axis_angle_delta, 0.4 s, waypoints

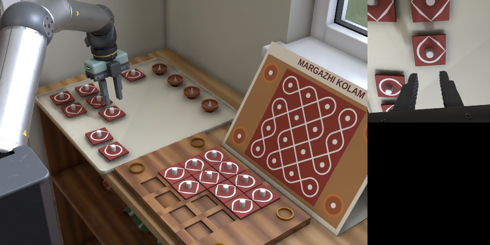R 472 -468 79, -12 -2 -99, 8 -100 1, 31. Camera -678 102 851, 68 -48 -56, -58 -82 0

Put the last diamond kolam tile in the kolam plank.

position: 10.0 -0.5 -1.3; rotation: 0.13 -0.97 -0.22 7.5
